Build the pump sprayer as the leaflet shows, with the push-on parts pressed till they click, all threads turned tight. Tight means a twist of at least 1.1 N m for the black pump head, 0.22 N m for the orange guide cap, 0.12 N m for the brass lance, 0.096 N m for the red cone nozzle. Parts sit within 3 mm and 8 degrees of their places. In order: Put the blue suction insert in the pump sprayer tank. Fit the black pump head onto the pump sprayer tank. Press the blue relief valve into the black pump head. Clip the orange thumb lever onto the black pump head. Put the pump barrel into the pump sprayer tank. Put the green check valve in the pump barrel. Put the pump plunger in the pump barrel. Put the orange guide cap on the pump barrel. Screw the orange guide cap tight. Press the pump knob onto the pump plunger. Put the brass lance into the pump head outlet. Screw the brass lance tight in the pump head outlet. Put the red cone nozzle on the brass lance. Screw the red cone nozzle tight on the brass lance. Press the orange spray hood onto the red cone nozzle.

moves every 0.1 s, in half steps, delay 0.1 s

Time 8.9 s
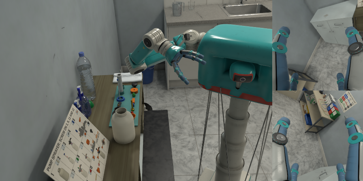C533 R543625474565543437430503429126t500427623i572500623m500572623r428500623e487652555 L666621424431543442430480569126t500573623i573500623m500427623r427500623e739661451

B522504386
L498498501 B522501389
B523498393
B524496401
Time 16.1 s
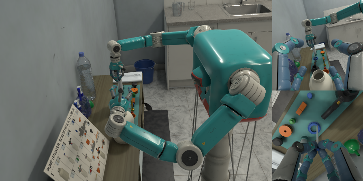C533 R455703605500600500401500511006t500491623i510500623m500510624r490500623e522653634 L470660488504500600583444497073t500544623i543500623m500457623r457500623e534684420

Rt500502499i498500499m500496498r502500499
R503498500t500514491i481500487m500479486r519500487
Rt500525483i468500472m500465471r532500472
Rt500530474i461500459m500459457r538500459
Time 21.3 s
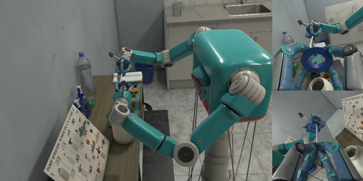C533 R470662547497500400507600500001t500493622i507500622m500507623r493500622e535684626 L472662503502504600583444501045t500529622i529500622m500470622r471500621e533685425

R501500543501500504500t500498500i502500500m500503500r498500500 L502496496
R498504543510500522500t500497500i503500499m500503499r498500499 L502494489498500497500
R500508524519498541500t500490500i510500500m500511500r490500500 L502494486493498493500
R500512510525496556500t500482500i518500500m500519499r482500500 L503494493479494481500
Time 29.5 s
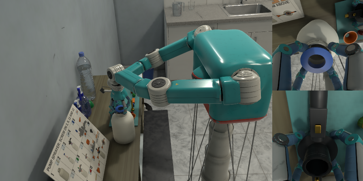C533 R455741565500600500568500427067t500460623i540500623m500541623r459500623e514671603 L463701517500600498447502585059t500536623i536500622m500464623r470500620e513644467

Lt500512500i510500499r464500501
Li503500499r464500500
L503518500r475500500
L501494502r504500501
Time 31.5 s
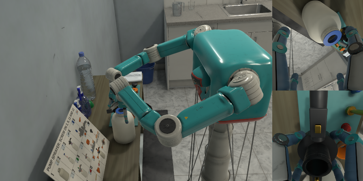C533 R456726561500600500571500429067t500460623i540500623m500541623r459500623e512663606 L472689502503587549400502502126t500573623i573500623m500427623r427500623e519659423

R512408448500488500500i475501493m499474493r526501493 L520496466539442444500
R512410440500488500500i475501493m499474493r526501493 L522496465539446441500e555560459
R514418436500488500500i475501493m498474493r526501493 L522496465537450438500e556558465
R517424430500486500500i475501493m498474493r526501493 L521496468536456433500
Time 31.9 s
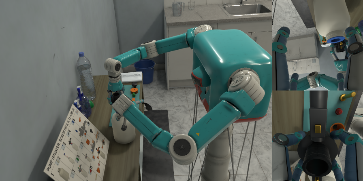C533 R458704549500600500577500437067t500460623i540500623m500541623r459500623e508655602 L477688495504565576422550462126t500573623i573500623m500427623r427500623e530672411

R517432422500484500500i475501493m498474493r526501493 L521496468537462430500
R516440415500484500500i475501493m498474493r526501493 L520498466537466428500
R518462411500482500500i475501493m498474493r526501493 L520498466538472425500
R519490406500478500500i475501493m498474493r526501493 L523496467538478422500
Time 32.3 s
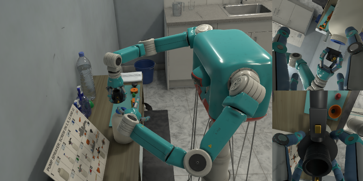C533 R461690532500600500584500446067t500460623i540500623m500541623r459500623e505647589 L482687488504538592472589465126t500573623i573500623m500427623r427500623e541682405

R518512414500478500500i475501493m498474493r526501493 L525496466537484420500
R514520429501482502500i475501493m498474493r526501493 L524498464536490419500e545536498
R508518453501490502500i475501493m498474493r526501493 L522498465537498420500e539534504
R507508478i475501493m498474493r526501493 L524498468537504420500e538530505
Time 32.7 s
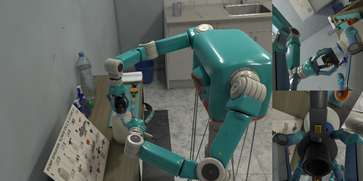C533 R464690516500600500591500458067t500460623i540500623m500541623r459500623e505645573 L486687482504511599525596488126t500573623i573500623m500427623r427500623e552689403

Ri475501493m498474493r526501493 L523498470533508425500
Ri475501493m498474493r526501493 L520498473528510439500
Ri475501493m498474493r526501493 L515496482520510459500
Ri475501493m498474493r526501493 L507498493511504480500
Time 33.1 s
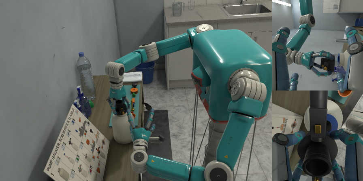C533 R465692511500600501592500461067t500460623i540500623m500541623r459500623e506646570 L491686474504479598576564511126t500573623i573500623m500427623r427500623e559694404

Ri475501493m498474493r526501493
Ri475501493m498474493r526501493 L503496500
R503496500500498500500i475501493m498474493r526501493
Ri475501493m498474493r526501493
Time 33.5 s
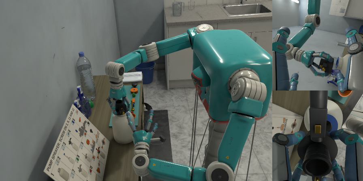C533 R465692511500600500592500461067t500460623i540500623m500541623r459500623e506646571 L492686473503474596582556512126t500573623i573500623m500427623r427500623e560695404

Ri475501493m498474493r526501493
R501500509t500526491i462501484m498461484r539501484
R503504525501500502500t500535485i452501473m498451473r549501473
R505510538t500536484i451501472m499451472r550501472
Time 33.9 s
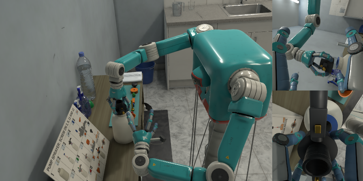C533 R465693512500600500592500461067t500460623i540500623m500540623r460500623e506646571 L492686473503474597582556512126t500573623i573500623m500427623r427500623e560695404

R507512541501500502500i451501472m499451472r549501473
R506514533501500502500i451501472m498451472
R504514517i451501472m498451472
R502516506i451501472m498451472
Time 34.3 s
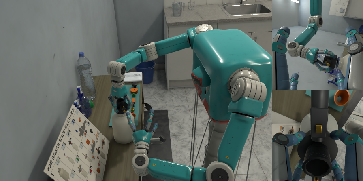C533 R466696520499600501592502461065t500461623i539500623m500540623r460500623e505649580 L492686473503474597582556512126t500573623i573500623m500427623r427500623e560695404

R501518502i451501472m498451472
R503520500i451501472m498451472
R503520500i451501472m498451472
R502514499m498451472
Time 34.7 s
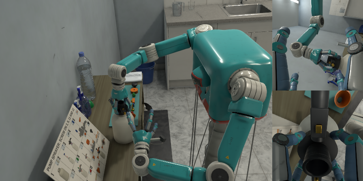C533 R466700520499600501592502461065t500461623i539500623m500540623r460500623e506652581 L492686473503474597582556512126t500573623i573500623m500427623r427500623e560695404

Ri451501472m498451473r549501473
Rm498451473r549501473
Ri451501472m498451473r549501473
Ri451501472m498451473r549501473
R502510499500524500500i451501472m498451473r549501473
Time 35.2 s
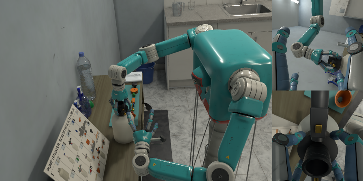C533 R466701520499600501592502461065t500461623i539500622m500540622r460500622e506652580 L492686473503474597582556512126t500573623i573500623m500427623r427500623e560695404

R502510499498566501500i451501472m498451473r549501473e502508499
R502510499498596501500i451501472m498451473r549501473e503512498
R501510502498606501500i452501472m498451473r549501473e504518495
R501510502497608500500m498451473e505520497
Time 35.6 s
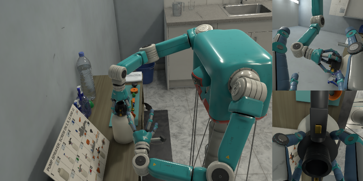C533 R466701520498600501569502428065t500461623i539500622m500540622r460500622e506653580 L492685473503474597582556512126t500573623i573500623m500427623r427500623e560695404

R500510500497610500500i452501473m498451473r549501473e505518494
R500510500498610501500i452501473m498451473r549501473 L500498500
R500510500497608502500i452501473m498451473r549501473
R501510502496608501500i452501473m498451473r549501473
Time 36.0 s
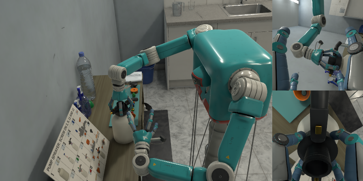C533 R466701520499600502507502400065t500461622i539500622m500540622r460500622e507656579 L492685473503474597582556512126t500573623i573500623m500427623r427500623e560695404

R501510502496608501500i452501473m498451473r549501473
R500510500497608502500i452501473m498451473r549501473
R502510499497610502500i452501473m498451473r549501473
R500510500495608503500t500535485i452501473m498451473r549501473
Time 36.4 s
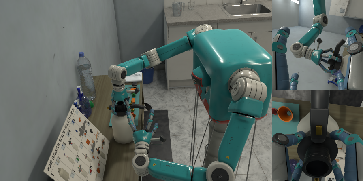C533 R466701520499600502434501425065t500461622i539500622m500540622r460500622e508659577 L492686473503474597582556512126t500573623i573500623m500427623r427500623e560695404

R500510500495608503500i452501473m498451473r549501473
R500510500495610503500i452501473m498451473r549501473
R500510500497610502500i452501473m498451473r549501473e510522493
R500510500497610502500i452501473m498451472r549501473e510520493
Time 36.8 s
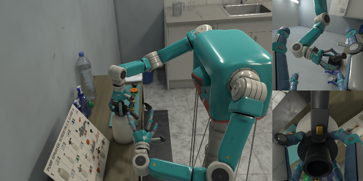C533 R466701520500600502400499504065t500461622i539500622m500540623r460500622e510663575 L492686473503474597582556512126t500573623i573500623m500427623r427500623e560695404

R500510500496608505500i452501473m498451472r549501473
R500508500496610505500i452501473m498451473r549501473
R500508500498610504500i452501472m498451472r549501473
R498508501498610504500i452501472m498451472r549501473
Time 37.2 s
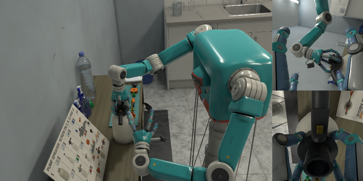C533 R466701520500600501433499574065t500461622i539500622m500540623r460500622e512666572 L492686473503474597582556512126t500573623i573500623m500427623r427500623e560695404

R500508500496608505500i452501472m498451472r549501473
R500508500498584504500i452501472m498451472r549501473
R500508500501542504500i452501472m498451472r549501473
Ri452501472m498451472r549501473
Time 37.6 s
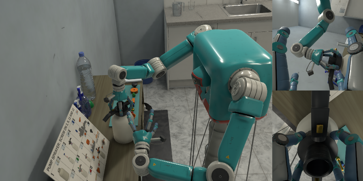C533 R466702520500600501499499600065t500461622i539500622m500540622r460500622e514670569 L492686473503474597582556512126t500573623i573500623m500427623r427500623e560695404

Ri452501472m498451472r549501473
Ri452501472m498451472r549501473
R500494500i452501472m498451472
R500470500i452501472m498451472r549501473e492488506
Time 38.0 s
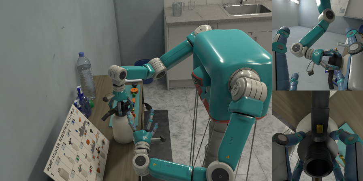C533 R466702520500600501504499600065t500461622i539500622m500540622r460500622e515670568 L492686473503474597582556512126t500573623i573500623m500427623r427500623e560695404

R504452502498492504500i452501472m498451472r549501473e485480518
R512446506492476503500i452501472m498451472r549501473e484482533
R519452513486452505500i452501472m498451472r549501473e482484561
R525460519479426508500i452501472m498451472r549501473e479478593
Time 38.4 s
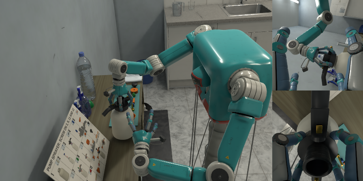C533 R467693521498600497491503600065t500461622i539500622m500540622r460500622e512667572 L492686473503474597582556512126t500573623i573500623m500427623r427500623e560695404

R528468522474412511500i452501472m498451472r549501473e482468613
R532470524474408516500i452501472m498451472r549501473e490464615
R533472526473408521500i452501472m498451472r549501473e503482598
R530472523474410526500i452501472m498451472r549501473e515506577
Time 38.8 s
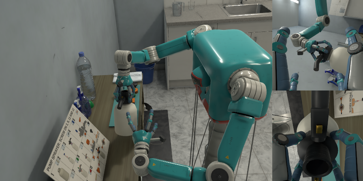C533 R471688525496598479440514578065t500461622i539500622m500540622r460500622e509661594 L492686473503474597582556512126t500573623i573500623m500427623r427500623e560695404

R527474520473412531500i452501472m498451472r549501473e522518566
R523476518472414537500i452501472m498451472r549501473
R523478518473416541500i452501472m498451472r549501473
R523478518474418547500i452501472m498451472r549501473
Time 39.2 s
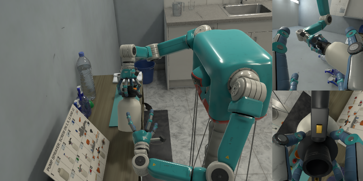C533 R477683529496590457403506522065t500461622i539500622m500540622r460500622e513664609 L492686473503474597582556512126t500573623i573500623m500427623r427500623e560695404

R523478518475420552500i452501472m498451472r549501473
R523478518473424556500i452501472m498451472r549501473
R523478518474428560500i452501472m498451472r549501473
R523480518474432564500i452501472m498451472r549501473
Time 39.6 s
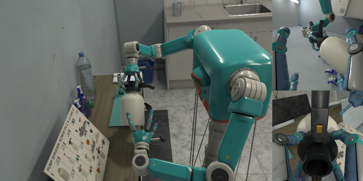C533 R482678533496576435416462461065t500461622i539500622m500540622r460500622e519669619 L492686473503474597582556512126t500573623i573500623m500427623r427500623e560695404

R523480518475436569500i452501472m498451472r549501473
R524478517474440572500i452501472m498451472r549501473
R525478519474442574500i452501472m498451472r549501473
R525478519474446577500i452501472m498451472r549501473
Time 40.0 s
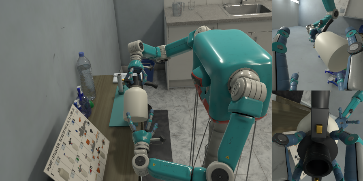C533 R486674536496560420471422444065t500461622i539500622m500540622r460500622e528675627 L492686473503474597582556512126t500573623i573500623m500427623r427500623e560695404

R524478520474452582500i452501472m498451472r549501473
R523478518474458584500i452501472m498451472r549501473
R523478516475462586500i452501472m498451472r549501473
R522480511475466586500i452501472m498451472r549501473
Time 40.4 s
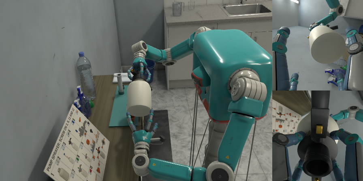C533 R491669540496540408539416462065t500461622i539500622m500540622r460500622e538684631 L492686473503474597582556512126t500573623i573500623m500427623r427500623e560695404

R518488497479476568500i452501472m498451472r549501473
R512496475488488538500i452501472m498451472r549501473
R505500469494496516500i452501472m498451472r549501473
R503500483i452501472m498451472r549501473
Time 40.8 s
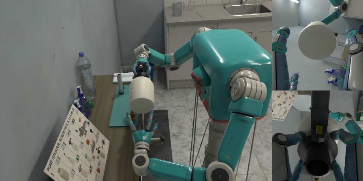C533 R494667539496526404574436479065t500461622i539500622m500540622r460500622e544691628 L492686473503474597582556512126t500573623i573500623m500427623r427500623e560695404

R502498496i452501472m498451472r549501473
Ri452501472m498451472r549501473
Ri452501472m498451472r549501473
Ri452501472m498451472r549501473
Ri452501472m498451472r549501473 L500494507499502496500
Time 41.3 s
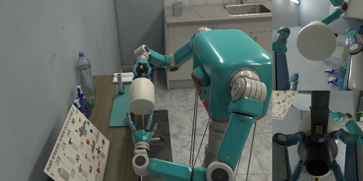C533 R494668536496526403575437480065t500461622i539500622m500540622r460500622e544692626 L492686473503474597582556512126t500573623i573500623m500427623r427500623e560695404

Ri452501472m498451472r549501473 L501488522498502490500
Ri452501472m498451472r549501473 L500484534497504485500
Ri452501472m498451472r549501473 L499482540496504481500
Ri452501472m498451472r549501473 L498482543496504483500
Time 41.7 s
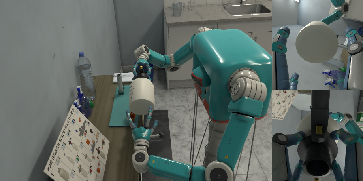C533 R494668536496526403575437480065t500461622i539500622m500540622r460500622e544692626 L491684476503475597585552511126t500573623i573500623m500427623r427500623e558694404

Ri452501472m498451472r549501473 L501484543
Ri452501472m498451472r549501473 L502484545500500497500e492510520
Ri452501472m498451472r549501473 L504486544
Ri452501472m498451472r549501473 L504488534t500492500i491500500m500509500r509500500
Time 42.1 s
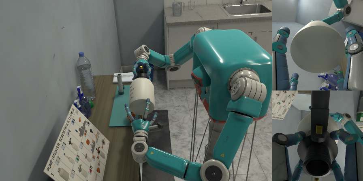C533 R494668536496526403575437480065t500461622i539500622m500540622r460500622e544692626 L491681487503476597589544508126t500573623i573500623m500427623r427500623e555694407

Ri452501472m498451472r549501473 Lt500488500i488500500m500512500r513500500
Ri452501472m498451472r549501473 Lt500489500i489500500m500512500r512500500
Ri452501472m498451472r549501473 L502498499t500491500m500509500r504500500
Ri452501472m498451472r549501473 Lt500503500i498500500m500501500
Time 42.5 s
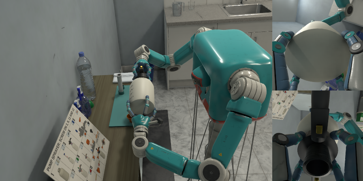C533 R494668537496526403575437480065t500461622i539500622m500540622r460500622e544692626 L491680491503476597590544508114t500564624i563500623m500437623r437500623e554695408

Ri452501472m498451472r549501473 Lt500488503i475500502m500524502r525500502
Ri452501472m498451472r549501473 Lt500470501i452500495m500546495r549500494
Ri452501472m498451472r549501473 Lt500456497i438500485m500560485r562500484
Ri452501472m498451472r549501473
Ri452501472m498451472r549501473 Lm500559485
Ri452501472m498451472r549501473
Ri452501472m498451472r549501473
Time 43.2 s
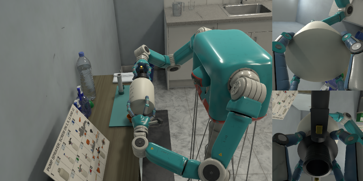C533 R494668536496526404575437480065t500461622i539500622m500540622r460500622e544692626 L491680491503476597590543508108t500562624i561500623m500440624r440500623e554695408

Ri452501472m498451472r549501473
R503498500497504482500i452501472m498451472r549501473 L502498499502494523500
R503498500496512452500i452501472m498451472r549501473 L502498499503484564500
R503496500496516432500i452501472m498451472r549501473 L500496500504476590500
R503496500496518425500i452501472m498451472r549501473 L500496500504474597500e513526532
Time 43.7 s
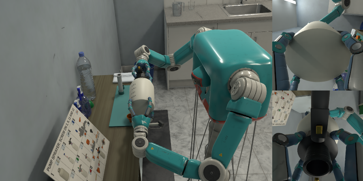C533 R494668536496526403563426478065t500461622i539500622m500540623r460500622e544692627 L491680491503476597578561513108t500562624i561500623m500440624r439500623e555696410

R503496500495518423500i452501472m498451472r549501473e500496503 L502496499506474599500
R503496500495518423500i452501472m498451472r549501473 L502498499506474599500
R503496500495518423500i452501472m498451472r549501473 L502498499507474600500
R503496500495518423500i452501472m498451472r549501473 L502498499507474600500
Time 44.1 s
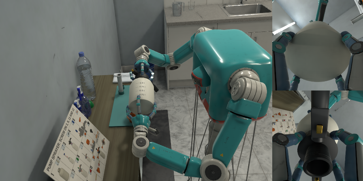C533 R494668536496526403504404474065t500461622i539500622m500540623r460500622e544690628 L491680491503477597505597523108t500562624i561500623m500440624r440500623e557701417

R501496502495518423500i452501472m498451471r549501473 L502498499506474599500t500459496i439501484r561501483
R501496502496518425500i452501472m498451472r549501473 L502498499506474599500i439501484r561501483e507516534
R503496500495520423500i452501472m498451472r549501473 L502498499506474599500i439501484r561501483
R504496502495520423500i452501472m498451472r549501473 L502498499506474599500i439501485r561501484
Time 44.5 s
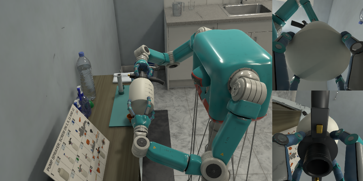C533 R494668536496526404455414478065t500461622i539500622m500540622r460500622e543688630 L491680491503476597442579521108t500562624i561500623m500440624r440500623e559705423

R502496503495518423500i452501472m498451472r549501473 L502496499504474600500i439502485r561502484
R501496502495518423500i452501472m498451472r549501473e500496503 L500498497504474600500i439502485r561502484e503510532
R501496502495518423500i452501472m498451472r549501473 L500498497506474599500i439502485r561502484
R503496500495520423500i452501472m498451472r549501473 L500498497506474599500i439502484r561502483
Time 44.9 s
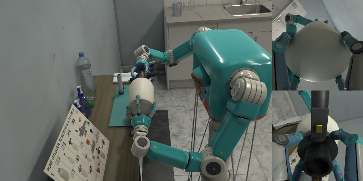C533 R494668536496526404410458492065t500461622i539500622m500540622r460500622e543687632 L491680491503476597401509505108t500562624i561500624m500440624r440500623e560707430

R504496502496520425500i452501472m498451472r549501473 L500498497504474600500i439502484r561502483
R502496503494518426500i452501472m498451472r549501473 L500498497504474600500i439502485r561502484
R502496503495518423500i452501472m498451472r549501473 L499498498504474600500i439502485r561502484e501506529
R502496503495518423500i452501472m498451472r549501473 L500498497504474600500i439502485r561502484
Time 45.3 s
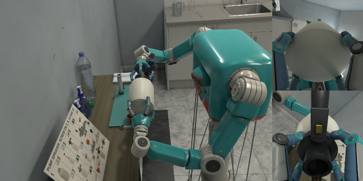C533 R494668536496526403400506505065t500461622i539500622m500540622r460500622e542685634 L491680492503476597416447490108t500562624i561500624m500440624r440500623e560708435

R502496503495520423500i452501472m498451472r549501473 L500496497504474600500i439502484r561502483
R501494502496520425500i452501472m498451472r549501473 L500496497506474599500i439502484r561502483
R502494503496518425500i452501472m498451472r549501473 L500498497506474599500i439502484r561502483
R502496503498518423500i452501472m498451472r549501473 L500498497503472598500i439502485r561502484
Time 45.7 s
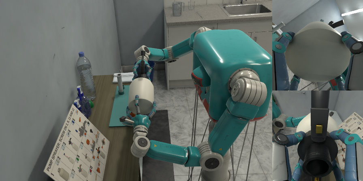C533 R494668536496525403425563520065t500461622i539500622m500540622r460500622e542682636 L491680492503475597485404476108t500562624i561500624m500440624r439500623e560709440

R502496503498520423500i452501472m498451472r549502473 L500498497504472600500i439502485r561502484e501502522
R502496503496520425500t500534486i452501472m498451472r549502473 L500498497504474600500i439502484r561502483
R502498503496516439500i452502472m498451472r549502473 L500498497502478577500i439502484r561502483
Ri452502472m498451472r549502473 L499496496499488537500i439503484r561502483
